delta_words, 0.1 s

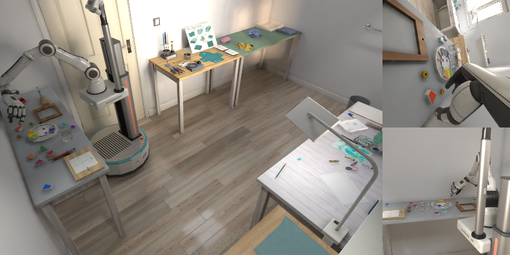R -1284 1119 1431, -16 82 -55, 95 -3 -32, 42, tips 21 22 177, 21 110 178, 8 62 105, -14 57 94, -31 56 84. Base. Camera 1196, 0 64 77, 100 0 0

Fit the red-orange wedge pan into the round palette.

R right 0 tipaway 0 open 1t500500500i500500500m500500500r500500500l500500500
